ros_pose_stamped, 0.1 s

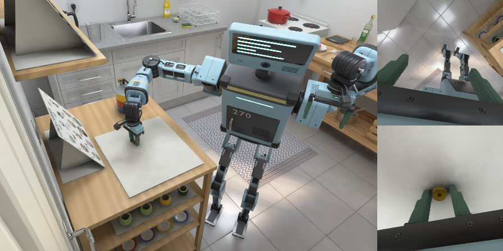R 369 -527 22, 0 0 -100, -31 -95 0, 34. L 341 266 435, 0 0 -100, 0 -100 0, 110. Base. Camera 1235 118 970, -73 -29 -62, -41 91 6
right_pose: {position: {x: 0.3691, y: -0.5269, z: 0.0220}, orientation: {x: -0.988, y: 0.157, z: -0.002, w: 0.001}}
right_gripper: {position: 0.0343}
left_pose: {position: {x: 0.3409, y: 0.2656, z: 0.4346}, orientation: {x: 1.000, y: 0.001, z: 0.001, w: 0.001}}
left_gripper: {position: 0.1100}
base: {forward: 0.0000, left: 0.0000, turn_left: 0.000}

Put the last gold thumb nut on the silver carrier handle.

right_pose: {position: {x: 0.3692, y: -0.5268, z: 0.0221}, orientation: {x: -0.988, y: 0.157, z: -0.002, w: 0.001}}
right_gripper: {position: 0.0003}
left_pose: {position: {x: 0.3410, y: 0.2656, z: 0.4346}, orientation: {x: 1.000, y: 0.001, z: 0.001, w: 0.001}}
base: {forward: 0.0001, left: -0.0001, turn_left: 0.000}
